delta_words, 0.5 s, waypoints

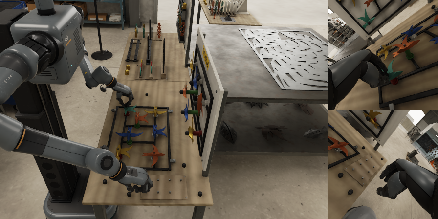R -68 781 524, 2 100 0, 98 -2 18, 26, tips 16 25 124, 25 68 125, 6 68 124, -13 40 66. L -187 827 1103, 5 100 0, -98 5 -18, 10, tips 16 -32 123, 25 -58 125, 6 -58 124, -14 -43 56. Base. Camera 913, 2 62 79, 100 -4 0

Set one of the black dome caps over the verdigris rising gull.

R right 0 open 1t500500500i500500500m500500500r500500500 L down 8 tipaway 0 open 7t500503500i500496500m500496500r500501500 B500500500
